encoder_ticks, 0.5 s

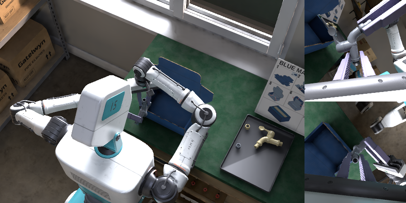R joints 99 3 -77 86 99 -102 -137, 397 59 971, -1 3 -100, -67 74 2, 25. L joints 10 62 -37 121 148 -41 -33, 341 58 901, 9 -100 -3, -43 -7 90, 28. Torso joints 275. Base. Camera -399 -509 2549, 44 29 -85, 50 -86 -3
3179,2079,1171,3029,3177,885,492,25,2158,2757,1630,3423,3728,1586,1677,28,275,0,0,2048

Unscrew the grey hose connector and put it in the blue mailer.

3176,2075,1177,3023,3174,875,318,0,2160,2758,1631,3425,3728,1587,1679,0,274,0,0,2048
